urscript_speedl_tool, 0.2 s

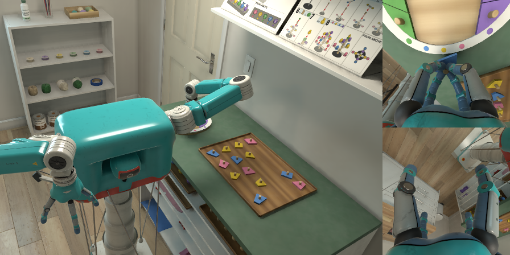R -278 772 650, 0 100 0, 87 0 49, 126, tips 0 -73 123, 72 0 123, 0 72 123, -72 0 123. L 79 1005 1497, 0 100 1, 65 0 76, 6, tips 0 9 123, 10 0 122, 0 -11 122, -10 0 123. Base. Camera 1094, 5 57 82, 100 -9 0

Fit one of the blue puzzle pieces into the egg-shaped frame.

speedl(in_tool([0.002, 0.000, 0.000, 0.00, 0.00, 0.00]), a=5) # right
rq_move(0) # right
set_thumb([0.000, 0.000, 0.000]) # right
set_index([0.000, 0.000, 0.000]) # right
set_middle([0.000, 0.000, 0.000]) # right
set_ring([0.000, 0.000, 0.000]) # right
speedl(in_tool([0.193, 0.018, 0.061, -0.01, -0.02, -0.09]), a=5) # left
rq_move(255) # left
set_thumb([0.000, 0.000, 0.000]) # left
set_index([0.000, 0.000, 0.000]) # left
set_middle([0.000, 0.000, 0.000]) # left
set_ring([0.000, 0.000, 0.000]) # left
set_base([0.000, 0.000, 0.00])
